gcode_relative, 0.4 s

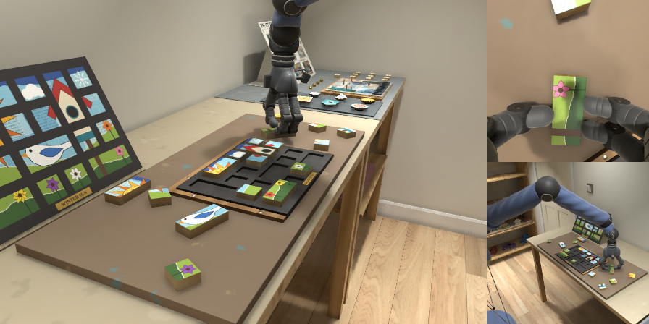R 400 -1001 834, 1 0 -100, -30 96 0, 31, tips 0 -27 159, 15 26 160, -15 26 160. Base. Camera 594 104 1190, -8 -92 -38, -100 8 3

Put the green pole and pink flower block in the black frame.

G91 G1 X-2.0 Y7.3 Z19.6 A0.2 B0.6 C1.5 S14.4
M100 (index) 0.0 -0.2 -1.1
M100 (middle) 0.0 -1.2 -1.1
